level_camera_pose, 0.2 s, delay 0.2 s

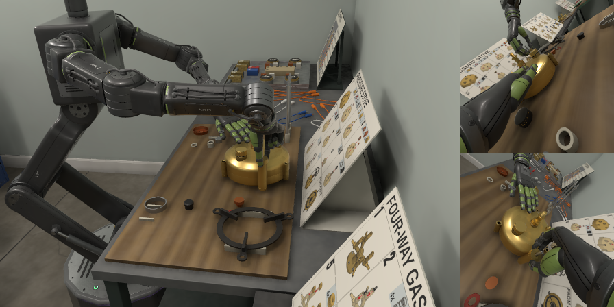R 55 491 901, 0 100 0, 26 0 97, 24, tips 15 28 124, 24 67 125, 6 68 125, -10 40 64, -21 39 57. L -28 572 1128, 18 92 -35, -42 39 82, 30, tips 55 -104 74, 27 -144 96, 4 -154 101, -18 -145 97, -40 -123 85. Base. Camera 601, -3 46 89, 100 5 0
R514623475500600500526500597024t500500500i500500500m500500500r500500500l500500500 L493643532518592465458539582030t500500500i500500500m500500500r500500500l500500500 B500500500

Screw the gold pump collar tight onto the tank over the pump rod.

R514623475500600501576500565008t502520493i499489497m500488496r500500496l500500498 L492647533515595471456532584015m501528522r500500499
